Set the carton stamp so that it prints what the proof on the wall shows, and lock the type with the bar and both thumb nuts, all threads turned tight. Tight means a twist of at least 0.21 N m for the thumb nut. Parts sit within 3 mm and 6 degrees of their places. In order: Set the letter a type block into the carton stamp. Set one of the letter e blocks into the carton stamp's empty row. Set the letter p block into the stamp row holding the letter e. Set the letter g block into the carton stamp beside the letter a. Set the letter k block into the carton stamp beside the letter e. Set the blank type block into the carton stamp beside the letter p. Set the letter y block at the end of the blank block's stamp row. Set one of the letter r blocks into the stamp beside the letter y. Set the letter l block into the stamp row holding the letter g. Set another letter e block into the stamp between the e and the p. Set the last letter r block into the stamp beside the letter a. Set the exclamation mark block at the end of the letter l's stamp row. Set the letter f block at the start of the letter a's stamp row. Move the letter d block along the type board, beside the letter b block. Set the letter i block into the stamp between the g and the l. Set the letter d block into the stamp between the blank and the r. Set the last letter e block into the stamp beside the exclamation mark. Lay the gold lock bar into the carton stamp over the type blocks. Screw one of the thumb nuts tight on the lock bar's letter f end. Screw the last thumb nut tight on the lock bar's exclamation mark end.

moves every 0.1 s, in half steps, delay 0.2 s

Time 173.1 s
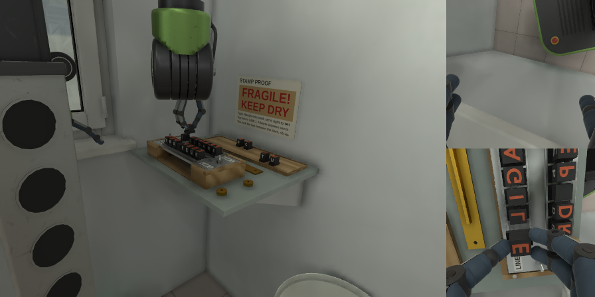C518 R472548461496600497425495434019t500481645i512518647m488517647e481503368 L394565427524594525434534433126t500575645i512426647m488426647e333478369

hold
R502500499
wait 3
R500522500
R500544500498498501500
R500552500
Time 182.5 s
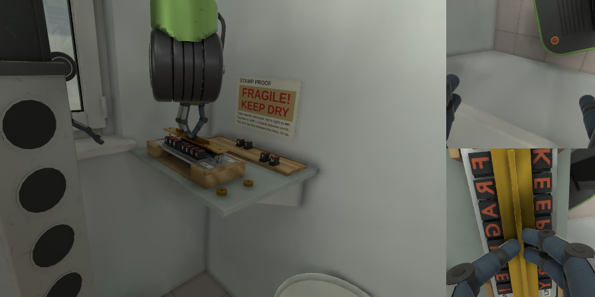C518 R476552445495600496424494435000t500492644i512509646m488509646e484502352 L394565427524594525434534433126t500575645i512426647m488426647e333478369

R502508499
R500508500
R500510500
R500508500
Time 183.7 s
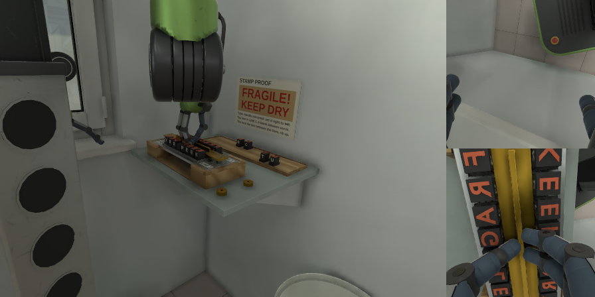C518 R477557445496600496425494434000t500492644i512509646m488509646e484502351 L394565427524594525434534433126t500575645i512426647m488426647e333478369

Rt500515493i500486494m500486493
R500496500t500510496i500490496m500490495
Rt500507497i500492497m500492496
Rt500505498i500494497m500494497
Rt500503499i500495498m500495498
Rt500502499i500496498m500496498
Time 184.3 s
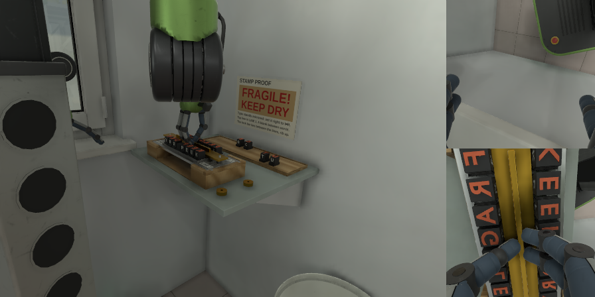C518 R477557445496600496425494434001t500491645i512509647m488509646e484502351 L394565427524594525434534433126t500575645i512426647m488426647e333478369

Rt500501500i500496499
Ri500497499m500497499
Rm500499500
Ri500499500
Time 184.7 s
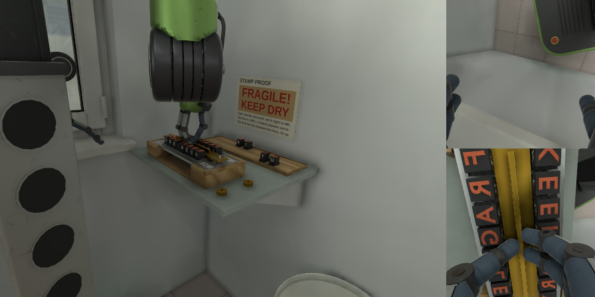C518 R476556445496600496425494434000t500491645i512508646m488508645e484502352 L394565427524594525434534433126t500575645i512426647m488426647e333478369

R505482497500502500500t500500499
R512462489500504500500t500499500i500501500m500501500
R541460465500510500500t500496500i500504500m500503500
R569472438502516499500t500487501i500513500m500513501
R592488418501522497500t500480501i500520500m500521501
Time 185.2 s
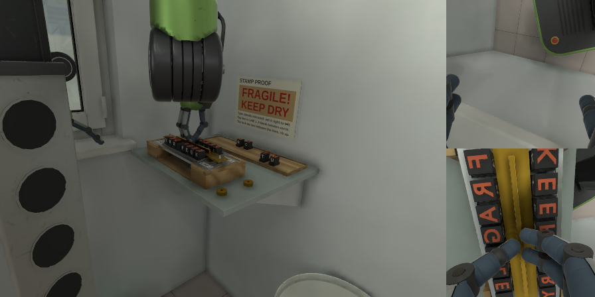C518 R478552444495600496424494435000t500491645i512508646m488508646e484501350 L394565427524594525434534433126t500575645i512426647m488426647e333478369

R602496412501524497500t500482501i500518500
R604500410501526497500t500489500m500512500
R604500410501526497500
R602502412502526496500
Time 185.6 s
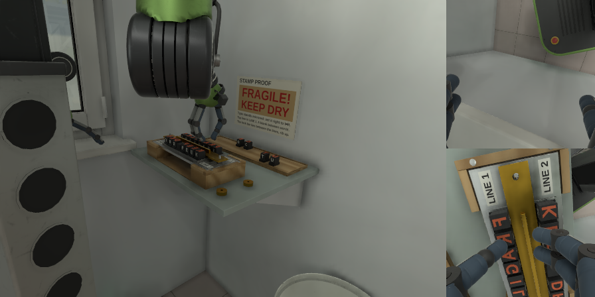C518 R494550431496600498416495445037t500472646i512526647m488526647e479497335 L394565427524594525434534433126t500575645i512426647m488426647e333478369

R600508415501524494500m500501500
R588536426499520496500
R572564439499516496500
R546578461499510498500
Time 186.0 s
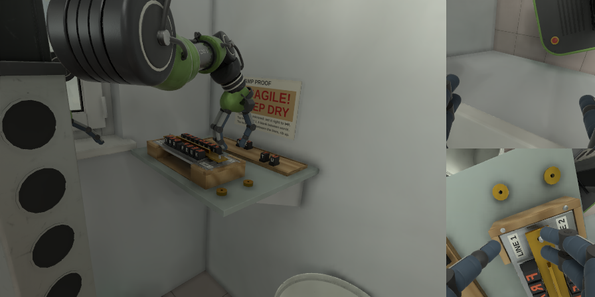C518 R511551416497600499409497459043t500469646i512530647m488529646e463493330 L394565427524594525434534433126t500575645i512426647m488426647e333478369

R524572481
R507548496
hold
R500506500
